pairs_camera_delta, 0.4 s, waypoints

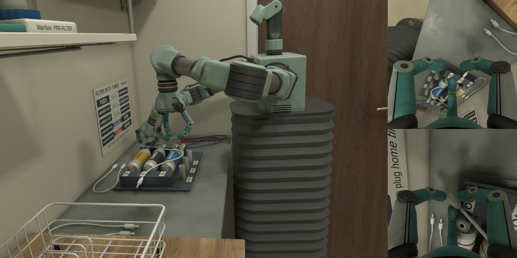R -249 81 1591, -41 74 54, 72 62 -31, 24, tips 0 -20 132, 16 9 132, -18 10 133. L -68 29 1020, 6 96 27, -61 25 -75, 32, tips 0 24 133, 21 -12 133, -21 -12 133. Base. Camera 552, -6 -96 -27

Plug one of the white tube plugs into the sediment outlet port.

R: position x=+1 y=+2 z=+1 rotation rx=-0.1 ry=+0.0 rz=+0.0 grip=-24 thumb thumb_x=+0 thumb_y=+11 thumb_z=-5 index index_x=-14 index_y=-7 index_z=-8 middle middle_x=+15 middle_y=-8 middle_z=-9 | L: position x=+0 y=+1 z=+0 rotation rx=+0.0 ry=-0.3 rz=+0.1 grip=-1 thumb thumb_x=+0 thumb_y=+0 thumb_z=+0 index index_x=+0 index_y=+0 index_z=+0 middle middle_x=+0 middle_y=+0 middle_z=+0 | base forward=+0 left=+0 turn_left=+0.0
